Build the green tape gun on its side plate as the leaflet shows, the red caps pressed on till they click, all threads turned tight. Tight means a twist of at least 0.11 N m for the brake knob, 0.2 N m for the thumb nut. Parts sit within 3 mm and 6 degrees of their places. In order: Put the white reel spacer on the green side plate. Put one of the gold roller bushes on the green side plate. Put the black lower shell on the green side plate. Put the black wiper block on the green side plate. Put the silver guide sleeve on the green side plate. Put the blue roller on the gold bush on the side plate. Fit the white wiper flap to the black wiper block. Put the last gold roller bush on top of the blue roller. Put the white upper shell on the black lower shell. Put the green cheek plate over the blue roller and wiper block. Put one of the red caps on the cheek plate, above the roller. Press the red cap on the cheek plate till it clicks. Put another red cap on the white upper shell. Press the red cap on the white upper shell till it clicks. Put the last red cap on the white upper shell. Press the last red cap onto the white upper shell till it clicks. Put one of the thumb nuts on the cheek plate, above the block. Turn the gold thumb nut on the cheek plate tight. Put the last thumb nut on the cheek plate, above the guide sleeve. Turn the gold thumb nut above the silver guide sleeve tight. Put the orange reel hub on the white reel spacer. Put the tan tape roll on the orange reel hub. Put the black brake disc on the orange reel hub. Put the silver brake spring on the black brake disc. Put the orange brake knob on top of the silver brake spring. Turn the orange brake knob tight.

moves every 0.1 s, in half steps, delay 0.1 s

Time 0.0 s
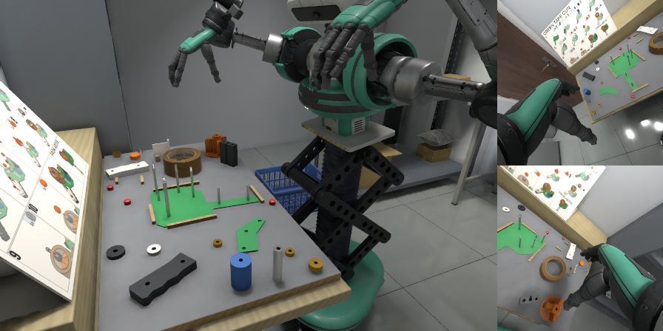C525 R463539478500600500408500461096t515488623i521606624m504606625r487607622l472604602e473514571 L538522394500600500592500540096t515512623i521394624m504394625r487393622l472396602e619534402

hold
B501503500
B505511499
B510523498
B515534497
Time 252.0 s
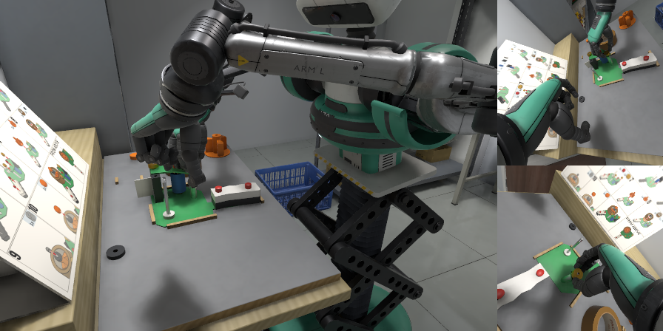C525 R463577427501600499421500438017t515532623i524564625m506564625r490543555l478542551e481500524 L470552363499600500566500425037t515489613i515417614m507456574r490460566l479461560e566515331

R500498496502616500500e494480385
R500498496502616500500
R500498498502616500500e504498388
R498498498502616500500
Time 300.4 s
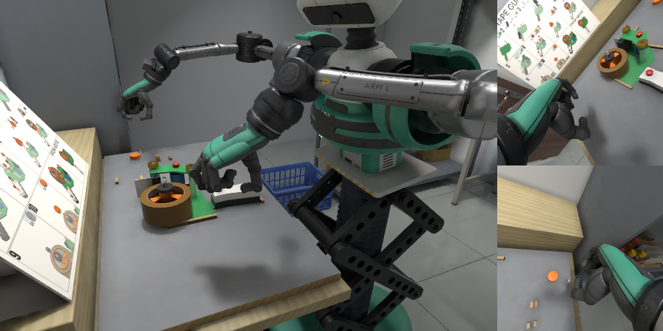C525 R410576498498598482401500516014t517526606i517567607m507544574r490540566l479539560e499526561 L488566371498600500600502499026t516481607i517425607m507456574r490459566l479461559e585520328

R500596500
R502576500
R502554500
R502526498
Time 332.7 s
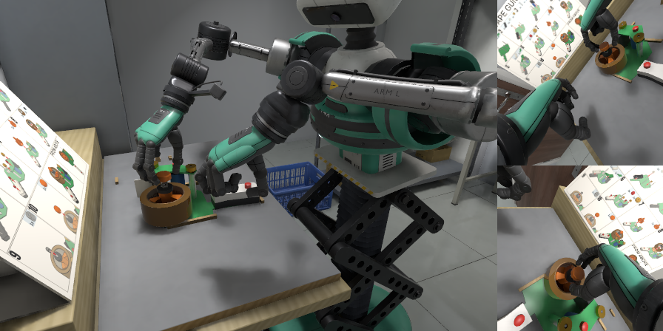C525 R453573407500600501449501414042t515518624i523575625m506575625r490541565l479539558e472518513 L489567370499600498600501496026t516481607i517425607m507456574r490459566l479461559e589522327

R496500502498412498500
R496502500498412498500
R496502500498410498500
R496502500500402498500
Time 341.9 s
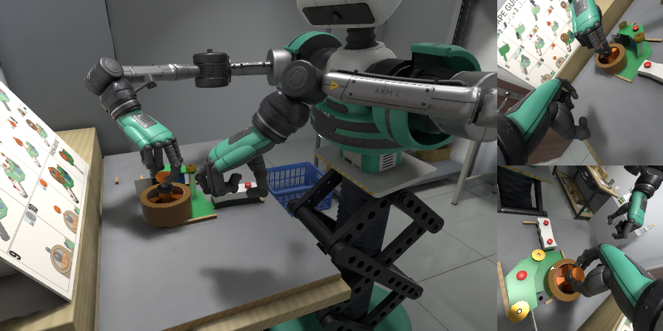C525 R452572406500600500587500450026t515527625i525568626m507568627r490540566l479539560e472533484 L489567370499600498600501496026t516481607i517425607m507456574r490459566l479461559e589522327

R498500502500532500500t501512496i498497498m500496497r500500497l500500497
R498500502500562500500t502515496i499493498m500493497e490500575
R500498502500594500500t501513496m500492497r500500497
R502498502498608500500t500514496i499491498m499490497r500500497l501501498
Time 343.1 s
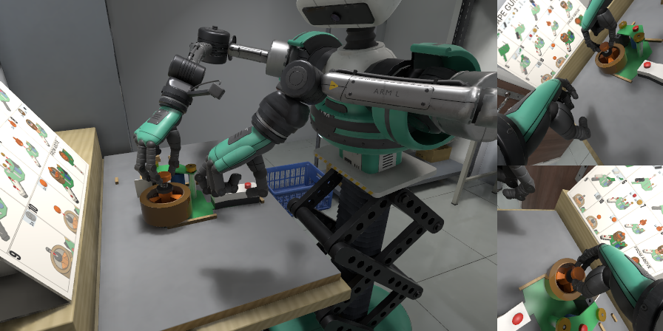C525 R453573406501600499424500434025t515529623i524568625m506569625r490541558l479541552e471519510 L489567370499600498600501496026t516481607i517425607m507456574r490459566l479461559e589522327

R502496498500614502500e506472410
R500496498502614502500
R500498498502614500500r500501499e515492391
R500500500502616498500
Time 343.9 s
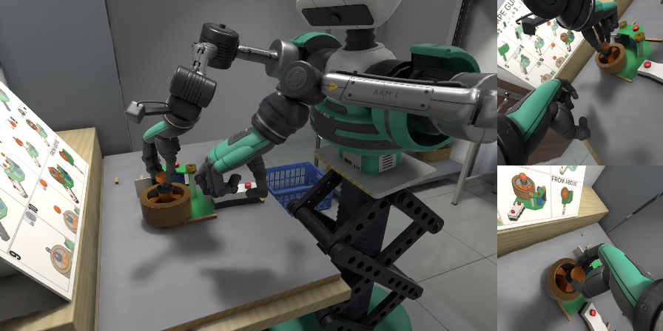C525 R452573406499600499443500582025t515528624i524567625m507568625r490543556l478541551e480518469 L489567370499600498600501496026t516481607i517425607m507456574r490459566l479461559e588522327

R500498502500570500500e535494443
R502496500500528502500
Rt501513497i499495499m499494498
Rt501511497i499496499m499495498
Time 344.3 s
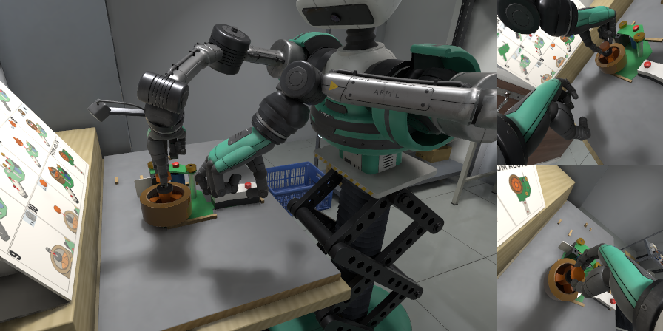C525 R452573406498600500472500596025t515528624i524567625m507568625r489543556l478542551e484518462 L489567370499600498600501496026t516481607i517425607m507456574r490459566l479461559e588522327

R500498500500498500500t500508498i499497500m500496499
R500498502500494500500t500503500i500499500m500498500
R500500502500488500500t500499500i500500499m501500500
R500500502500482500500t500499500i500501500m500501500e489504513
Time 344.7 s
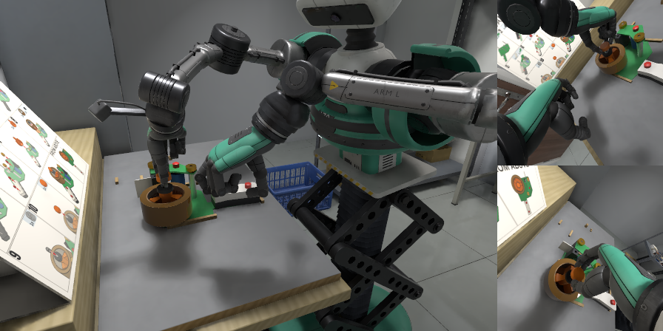C525 R452573406498600500469500595027t515527624i524568625m506569626r489543556l478542551e484517462 L489567370499600498600501496026t516481607i517425607m507456574r490459566l479461559e589522327

R500500502500474500500t500499500i500502500m500502500e482512523
R500498502500442500500t500498500i500502500m500503500
R502498500500406500500t500495500i500505500m500505500r500500501l500500501
R504498502500390500500t500493500m500505500r500499504l500499504e473458584
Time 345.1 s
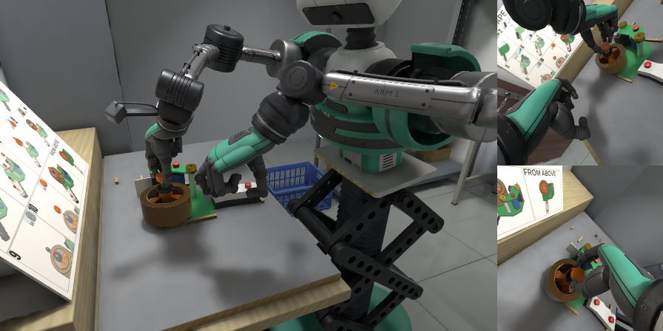C525 R452573406499600499432500573033t515524624i524571625m507572626r489543556l478542551e479516472 L489567370499600499600501496026t516481607i517425607m507456574r490459566l479461559e589522327

R504498504500386500500r501497505l501497504
R502498504500386498500t500497500i500502501r500498506l501498505
R502500502500386498500r500499503l500500502
R500500502500386500500i500501500r500500502l500500502
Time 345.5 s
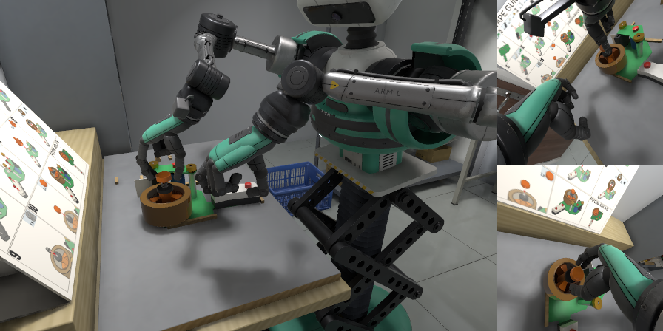C525 R452573406500600500400500508042t515518624i524574625m507575626r490540562l479539556e475511487 L489567370499600498600501496026t516481607i517425607m507456574r490459566l479461559e589522327

R500500502498386500500r500500502l500500502
R500500502498390498500e493530588
R498500504498394498500r500500502
R496500502498400498500r500500502l501500502
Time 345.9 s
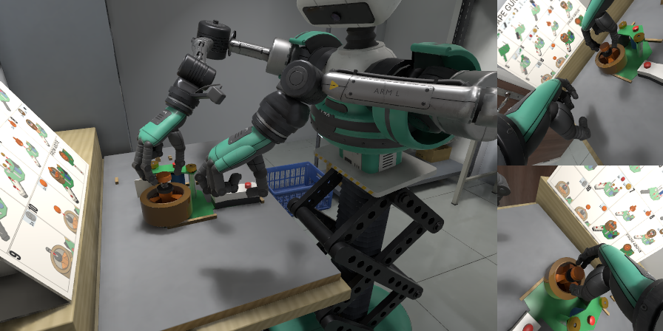C525 R453573407501600501434501425042t515518624i524575625m507575626r490540564l478539558e472518511 L489567370499600498600501496026t516481607i517425607m507456574r490459566l479461559e589522327

R496500502498406498500r500500502
R496500502498410498500
R496500500498410498500
R496500500498408498500
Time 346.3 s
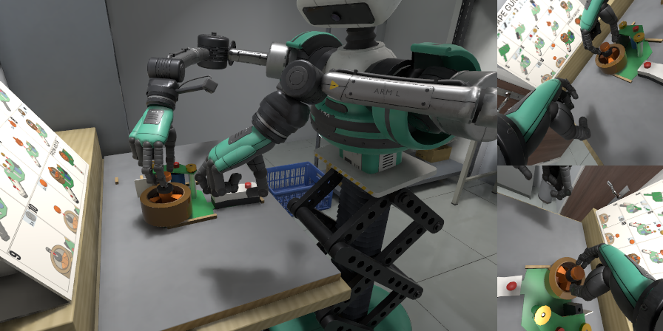C525 R452573407500600501488501401042t515518624i524575625m507575626r490540566l479539559e471524514 L489567370499600498600501496026t516481607i517425607m507456574r490459566l479461559e589522327

R496502498500402498500
R496502498500394498500
R498500498500386498500
R500500498500386498500
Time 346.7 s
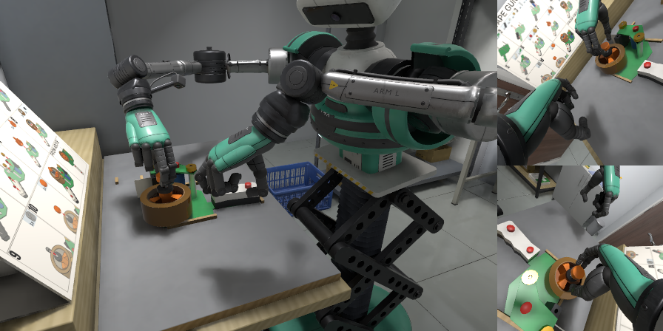C525 R451573407501600501559500419042t515518624i524575625m507575626r490540566l479539559e470534502 L489567370499600498600501496026t516481607i517425607m507456574r490459566l479461559e589522327

R502498496500418498500e521488397
R504498498500464500500
hold
hold
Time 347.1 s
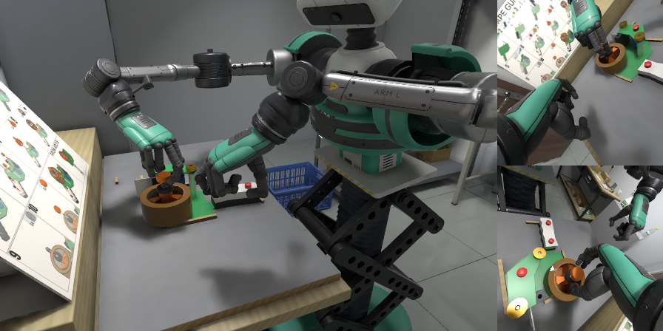C525 R452573406501600500590500456042t515518624i524575625m507575626r490540566l479539559e472533483 L489567370499600498600501496026t516481607i517425607m507456574r490459566l479461559e588522327

R500500502502504500500t500501500m500498500
R500500500502508500500t500507500i500494500m500493500
R500498500500514500500t500512500i500489500m500487500
R500498502500516500500t500512500i500489500
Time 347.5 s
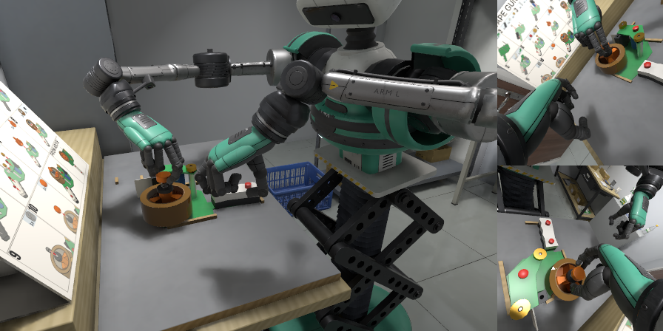C525 R452573406501600501587500451031t515524624i524570625m507570626r490540566l479539559e472533485 L489567370499600498600501496026t516481607i517425607m507456574r490459566l479461559e589522327

R500498504500520500500t500499500i500501500m500499499
R498500502500532502500t501503498i499500499m499497497r500500499l500500499
R498502504500564502500t502511496i499497498m499494496r500500497l500500497
R498500504500594500500t502516495i499493498m499491496e491494606
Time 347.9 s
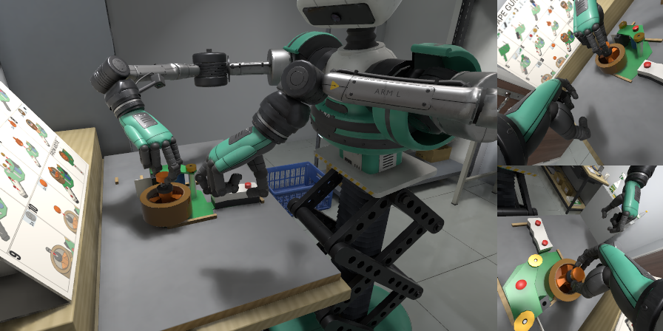C525 R452573406500600501576501435028t515527624i524569625m506569625r490540565l479539559e471534490 L489567370499600499600501496026t516481607i517425607m507456574r490459566l479461559e589522327

R500498504498608500500t501513496r500500497
R502498504498610502500t501513497i499491498m500490497r500500497l501501498
R502496502498604502500l501501498e509454563
R502498502498596500500r500500497l501501498
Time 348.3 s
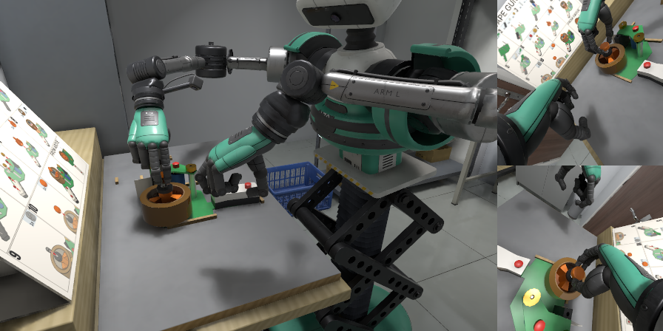C525 R452573407500600501509501400024t515529623i524569625m506569625r490540562l479540556e470531509 L489567370499600498600501496026t516481607i517425607m507456574r490459566l479461559e589522327

R502498502498592500500r500500497l500500498
R502498502498592500500
R502498500498592502500r500501497l500500498
R502498500500600502500
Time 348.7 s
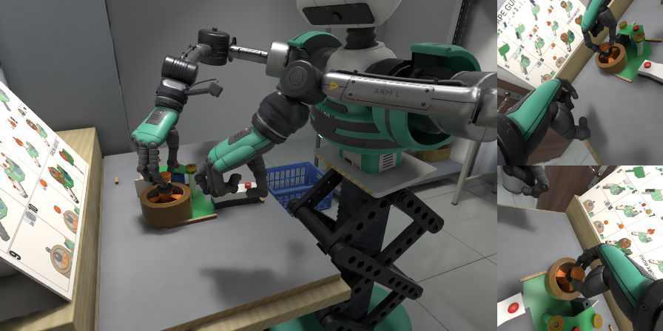C525 R452573407501600500444501417024t515529623i524568625m506568625r490540559l479540553e471521514 L489567370499600498600501496026t516481607i517425607m507456574r490459566l479461559e589522327

R502496500500610502500
R500496498500614502500r500501499l500501499e506472408
R500496498502614502500
R498496500502616502500
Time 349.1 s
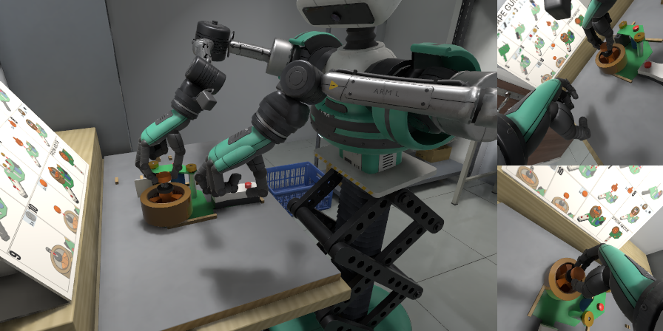C525 R453573406500600499400500492024t515528624i524568625m506567625r490541557l478541552e472515495 L489567370499600498600501496026t516481607i517425607m507456574r490459566l479461559e589522327

R498498500502616502500t501514496r499501499l500501499e521506393
R498498500502616500500e529508396
R498498502502614500500e536504403
R498498502502612500500
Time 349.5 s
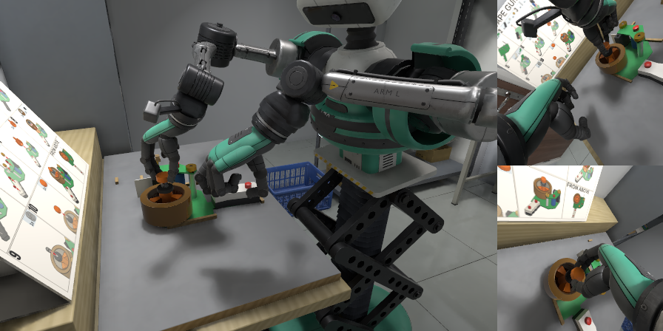C525 R452573406500600499421500562024t515528624i524567625m506567625r490542556l478542551e476517478 L489567370499600498600501496026t516481607i517425607m507456574r490459566l479461559e589522327

R498498502502608502500e546508412
R498498500502572502500e539496441
R498496500500528502500
hold
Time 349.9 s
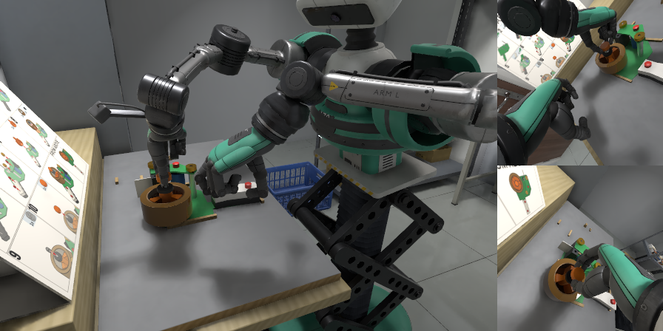C525 R452573406498600501473499596024t514528624i524566625m506567625r490542556l478542551e485518462 L489567370499600498600501496026t516481607i517425607m507456574r490459566l479461559e588522327

hold
R500498502500494500500t501513496i499496499m500494498r500501500
R500498502500488500500t501505499i500498500m500498500
R500498502500480500500t500499500i500501500m500501500r500499500e488502519
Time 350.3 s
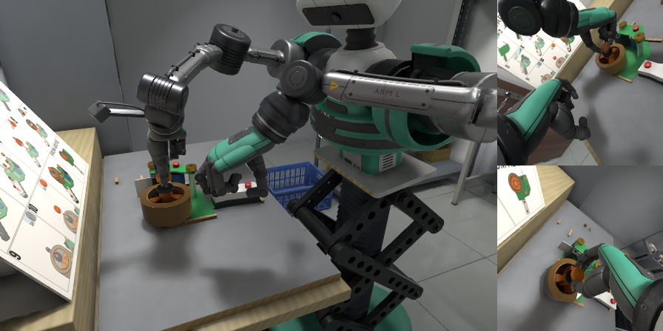C525 R452573406498600500470499595025t515527624i524567625m506567625r490543556l478542551e484517462 L489567370499600498600501496026t516481607i517425607m507456574r490459566l479461559e589522327

R500498502500470500500t500499500i500501500m500501500r500499500e482508525
R500498502500440500500t499498500i500502500m500502500
R500500500500410500500t499499500i500502500m500502500
R502498500500396500500t499495500i500505500m500506500r500500501l500500501e473460578
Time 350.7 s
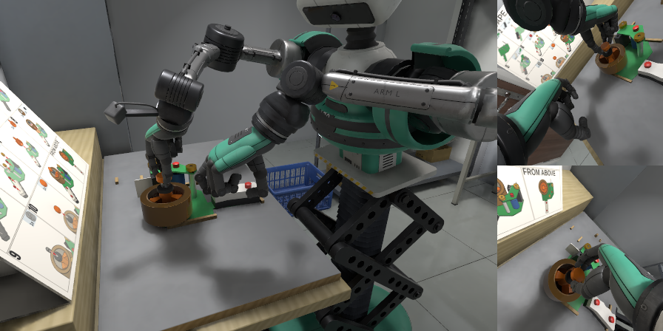C525 R452573406498600500433499574030t515524624i524569625m506569625r490542556l478542551e479516471 L489567370499600499600501496026t516481607i517425607m507456574r490459566l479461559e589522327

R504498502500394500500t500494500i500505500m500506500r500499502l500498504
R504498504498394500500r500499506l500499503
R502498502498394500500i500503500r500499505l501499504
R502500502500394500500
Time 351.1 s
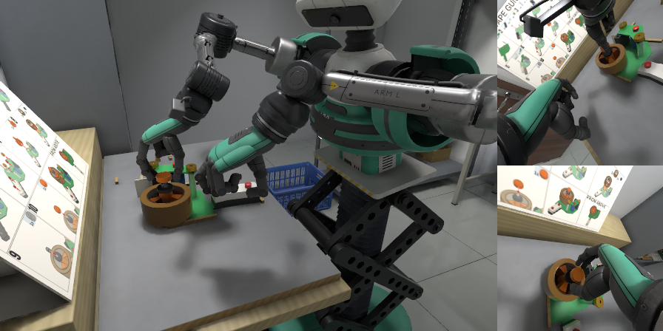C525 R452573406499600499401499514040t515519624i524574625m506575625r490541560l478541554e475511486 L489567370499600499600501496026t516481607i517425607m507456574r490459566l479461559e589523327

R500500502500394500500r500500502l501498504e488518597
R500500502498394498500r500500502
R500500502498396498500r500500502l501499503e496528576
R498500504498402498500r500500502l500500502
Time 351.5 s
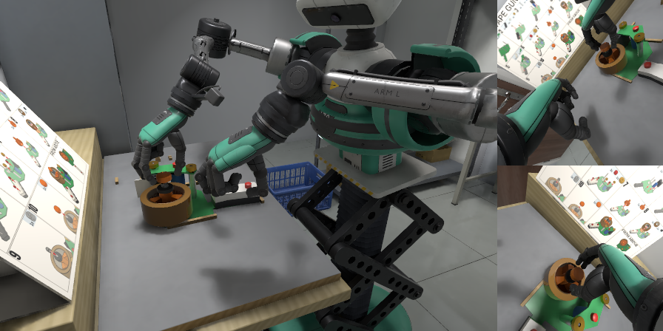C525 R453573407500600500420500440042t515518624i524575625m506575625r490540563l479539558e472514506 L489567370499600498600501496026t516481607i517425607m507456574r490459566l479461559e589522327

R496498502498408500500r500500502
R496502500498412500500r500500502
R496502500498412498500
R496502502500410498500e490564479
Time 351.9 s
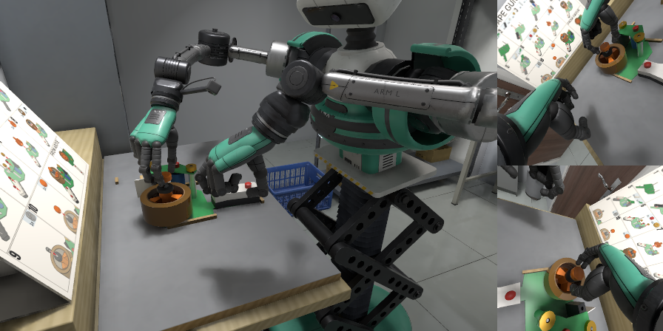C525 R452573407500600500477500403042t515518624i524575625m506575625r490540566l478539559e471522514 L489567370499600498600501496026t516481607i517425607m507456574r490459566l479461559e589522327

R496500500500402498500
R498502500500396498500
R498500498500394498500
R500500498500406498500
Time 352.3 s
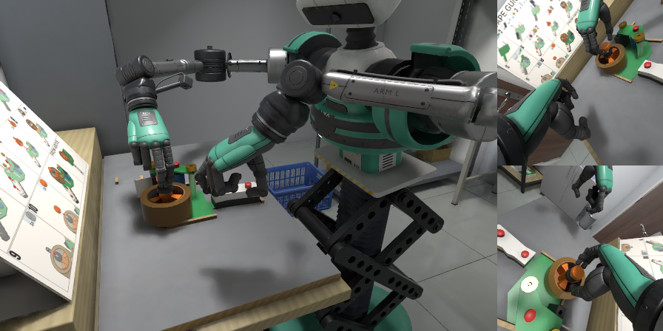C525 R452573407500600500548500412042t515518624i524575625m506575625r490540566l478539560e470533506 L489567370499600498600501496026t516481607i517425607m507456574r490459566l479461559e589522327

R502500498500444498500
hold
hold
hold
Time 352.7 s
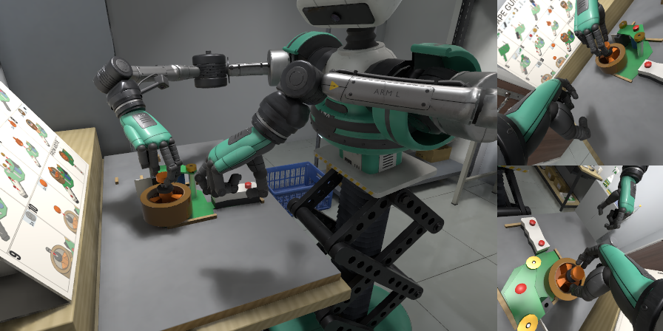C525 R452573407501600500575499433042t515518624i524575625m506575625r490540566l478539560e470535493 L489567370499600498600501496026t516481607i517425607m507456574r490459566l479461559e589522327

R500498500500504500500t500504500i500497500m500496500
R502498498500510500500t500509500i500492500m500490500
R502498500500514500500t500511500i500489500m500488500e497492516
R502500500500516500500t500510501i500490501m500495500
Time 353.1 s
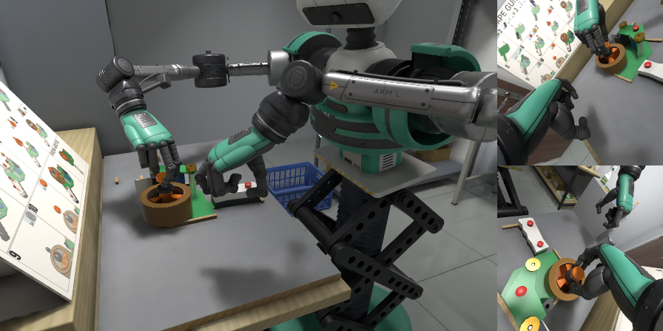C525 R452573406501600500570499429028t515525624i524569625m506568626r490540566l478539560e470535495 L489567370499600498600501496026t516481607i517425607m507456574r490459566l479461559e589522327

R502498502500520500500t501500500i500501500m500499499
R500500504500530500500t501509497i499499499m500495497r500500498l501500498
R500500502502558500500t503518493i498495497m500490495r500500497
R500498502500586500500t503521493i498491497m499488495l501501497e502480576
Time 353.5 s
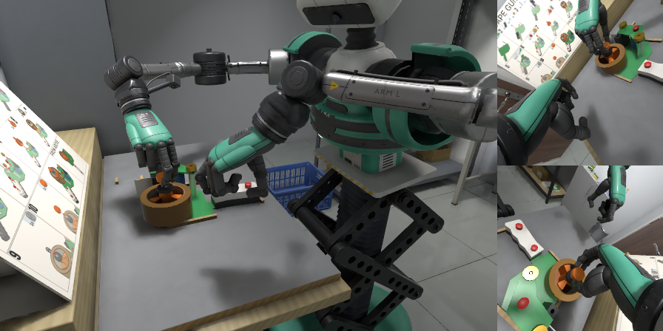C525 R452573407501600500556500417026t515528624i524568625m506569625r490540565l479539559e470535499 L489567370499600498600501496026t516481607i517425607m507456574r490459566l479461559e589522327

R502496502498598502500t502522493i499488497m499485495r500500497
R504496502498598500500i499488497r500500497l501500497
R504496500498594500500t500520493l500500498e507450531
R502496500500592500500r500500497l500500498
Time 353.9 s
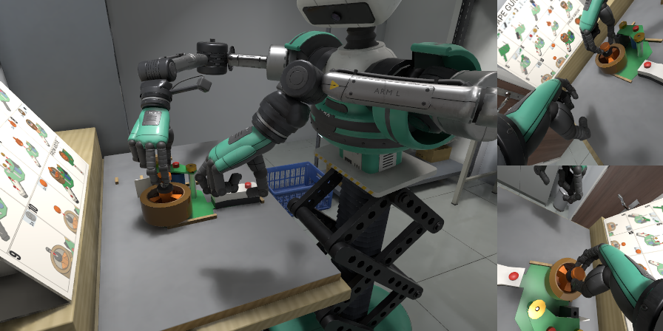C525 R453573407501600500481500402023t516529624i524567625m506568625r490540561l479539555e471526514 L489567370499600498600501496026t516481607i517425607m507456574r490459566l479461559e589522327

R502496500500594500500t500521493l500500498e503470490
R504496500500600500500
R502496500500604502500r500501497l500501498
R502496500500604502500
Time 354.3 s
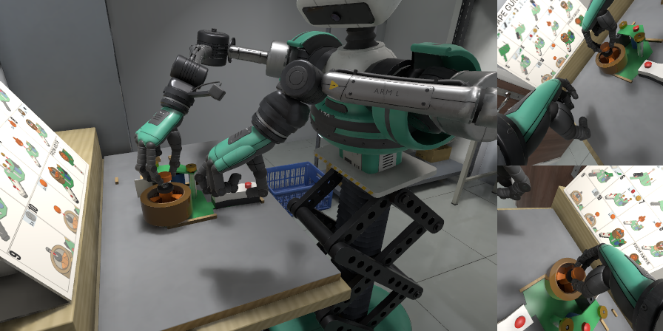C525 R453574407501600499427500432023t515529624i524567625m506568625r490540559l479540553e471522512 L489567370499600498600501496026t516481607i517425607m507456574r490459566l479461559e589522327

R502496498502604500500
R502496498502606500500e511478401
R502496498502606500500r500501499l500501499e519474399
R500496500502606500500
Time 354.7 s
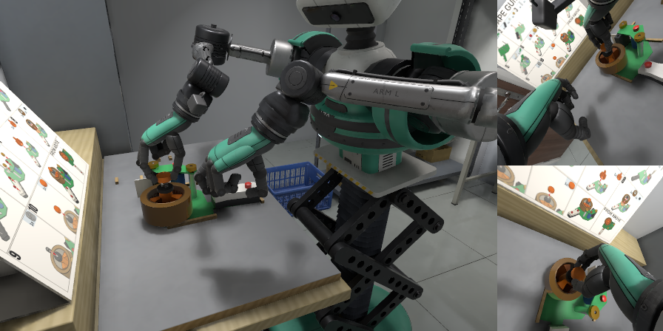C525 R453574406500600498400500501023t515529624i524566625m506568625r490541557l478541552e472518495 L489567370499600498600501496026t516481607i517425607m507456574r490459566l479461559e589522327

R502496502504582500500
R504498502504540500500i498491497r499502499
R504498502502512500500
Rt506522493
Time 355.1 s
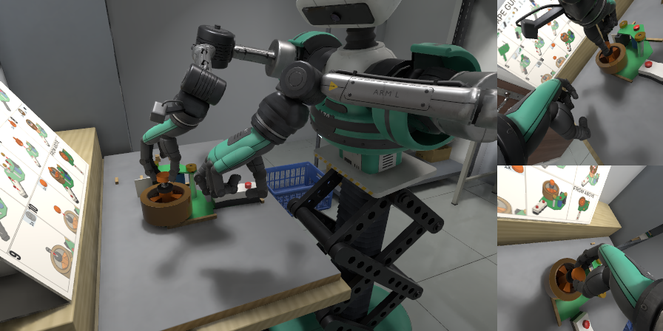C525 R452574406499600499411499546023t511529624i524565625m506568626r490543556l478542551e475518480 L489567370499600498600501496026t516481607i517425607m507456574r490459566l479461559e589522327

hold
hold
R504498502500522500500
R504498502500540500500e513498467
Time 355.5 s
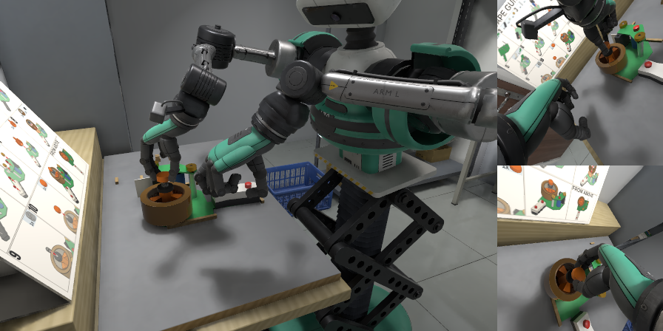C525 R452573406499600499413499548023t512529624i524565624m506568626r490543556l478542551e475518480 L489567370499600498600501496026t516481607i517425607m507456574r490459566l479461559e589522327

R504498502500532498500
Rt507522493
hold
hold
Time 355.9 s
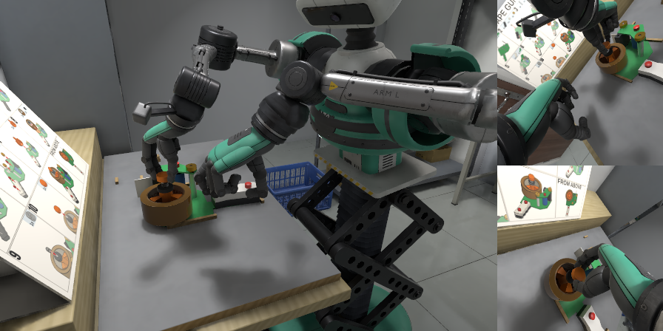C525 R452573406499600499423499563023t512529624i524565624m506568626r490543556l478542551e477518475 L489567370499600498600501496026t516481607i517425607m507456574r490459566l479461559e589522327

R504496502t504511497i499495499m500492498
Rt499500500i499500500m500501500
R502494500t499499500i500501500
R502488502t500499500i499502500m500502500e504486498
R504468502t500499500i500501500m500502500e510464501
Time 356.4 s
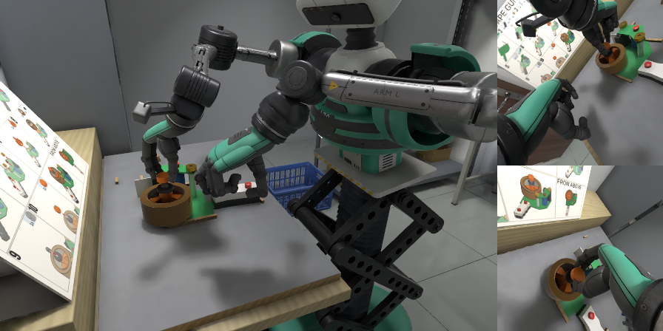C525 R452573406499600500423499564027t511526624i525568625m506569626r490543556l478542551e477518475 L489567370499600498600501496026t516481607i517425607m507456574r490459566l479461559e589522327

R504446504500498500500t500498500i500502500m500503500e510456505
R505438514500494500500t502491500i500508500m500508499r500498504l501498502e508454521
R505438531500488500500t503485500i500514500m500512499r500499503l501497503e507444541
R509452555500482500500t503482500i499518500m500516499r500498507l501498505e500446568
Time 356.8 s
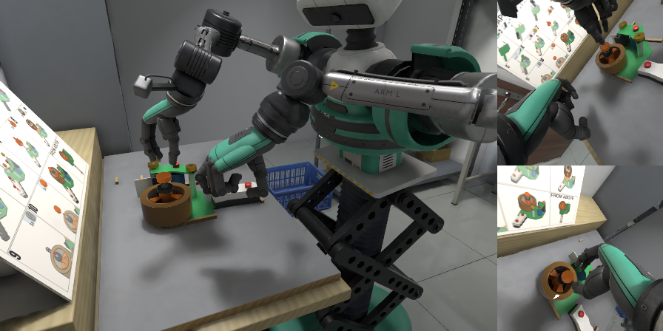C525 R453562408499600499421499561037t512522624i525573625m506575625r490542557l478541552e479509477 L489567370499600499600501496026t516481607i517425607m507456574r490459566l479461559e589522327

R512464571500476500500t502481500i499519500m500517500r500500504e500448590
R515480582500472500500t501481500i499517500m500518500r500500504l500500503e501458600
R515486584502470500500t501483499i500517499m500518500r500500502e501476606
R515486584502470498500t501486499m500513500r500500502l500500502e503490609
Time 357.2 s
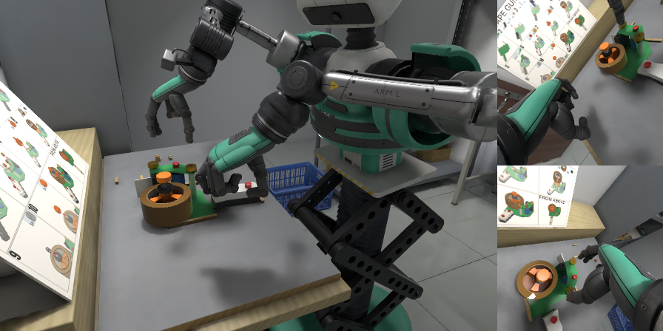C525 R456555426498600499410499543088t515496624i524599625m506599625r490542563l478539557e479498501 L489567370499600498600501496026t516481607i517425607m507456574r490459566l479461559e589522328

R515490584502470498500r500500502e507502609
R515486584500470500500i500503500r500500502l501500502e515508612
R515486584500470500500r500499501e523514612
R515486584500472500500r500499501e531520611
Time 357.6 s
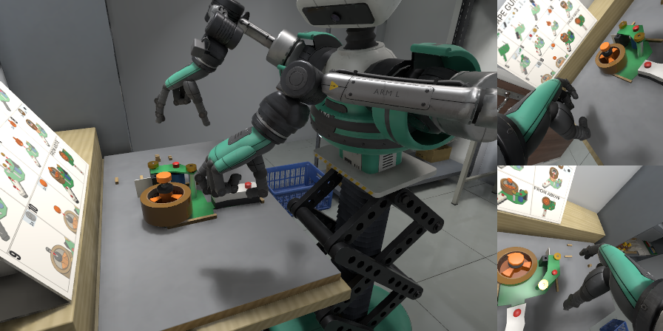C525 R459553442499600499403499524096t515488623i524606624m506606625r490541565l479539559e481498519 L489567370499600499600501496026t516481607i517425607m507456574r490459566l479461559e589522327

R515488584502472498500
R515490582502472498500
R514490573500474500500
R509490557500480500500
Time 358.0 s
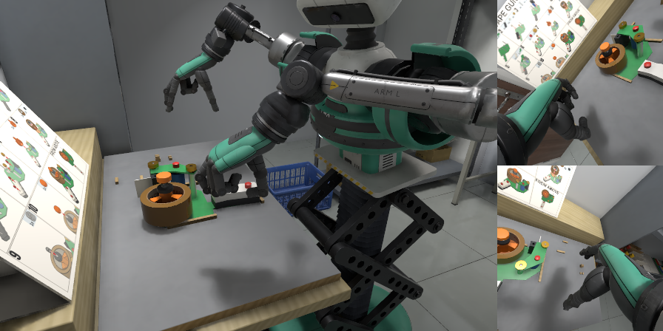C525 R462551459499600499400499503096t515488623i524606624m506606625r490541566l479539559e488505543 L489567370499600499600501496026t516481607i517425607m507456574r490459566l479461559e589522327

R507494539502486500500
R502498518
hold
hold
